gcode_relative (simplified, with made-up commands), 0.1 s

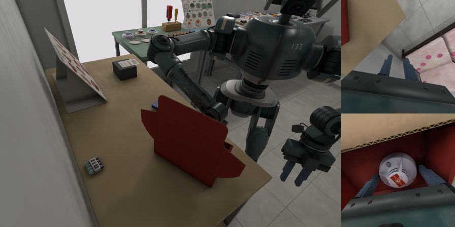R 457 -155 31, 8 -3 -100, 26 97 0, 109. L 501 122 122, 25 -1 -97, 1 100 -1, 31. Base. Camera 922 -158 620, -73 -21 -66, -34 94 8

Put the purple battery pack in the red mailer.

T1 G91 G1 X-0.6 Y-0.2 Z21.5
